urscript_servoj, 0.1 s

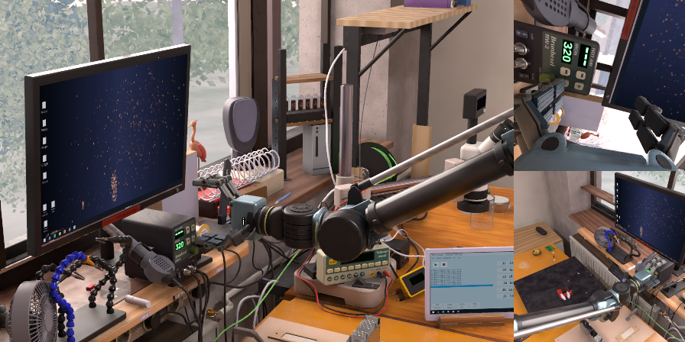R joints -49 22 121 87 -4 2, 872 676 158, 71 71 -1, 0 0 100, 120. Camera -889 1029 741, 93 -26 -27, -27 -96 -1
servoj([-0.8535, 0.3773, 2.1171, 1.5232, -0.0683, 0.0375])
rq_move(0)

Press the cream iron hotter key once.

servoj([-0.8535, 0.3859, 2.1102, 1.5262, -0.0682, 0.0344])
